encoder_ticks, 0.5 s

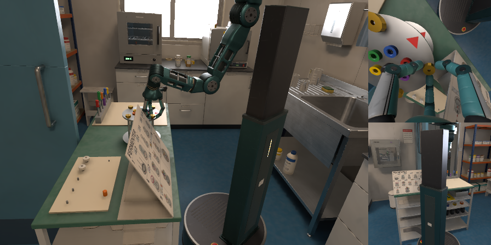R joints -65 19 91 -41 -103 -106, 312 340 174, 0 0 -100, -94 35 0, 29, tips 0 -25 152, 19 11 151, -19 11 151. Torso joints 827. Base. Camera -578 985 655, 65 -63 -43, -68 -73 5
1304,2260,3087,1582,880,844,29,0,-25,152,19,11,151,-19,11,151,827,0,0,2048

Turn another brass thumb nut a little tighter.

1352,2170,3220,1794,1136,373,34,0,-26,153,21,13,152,-22,12,152,827,0,0,2048
